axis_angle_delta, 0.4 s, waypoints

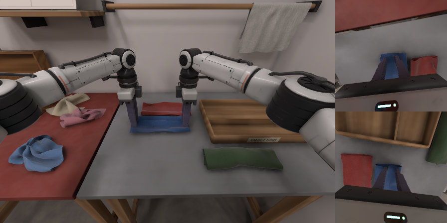R 594 -76 32, -6 0 -100, -100 0 6, 32. L 595 143 32, -6 0 -100, 100 0 -6, 32. Base. Camera 157 0 413, 80 0 -60, 0 -100 0

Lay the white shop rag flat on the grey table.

right position: 0.2 0.0 0.0
left position: 0.0 0.0 0.0
base: 0.0 0.0 0.0
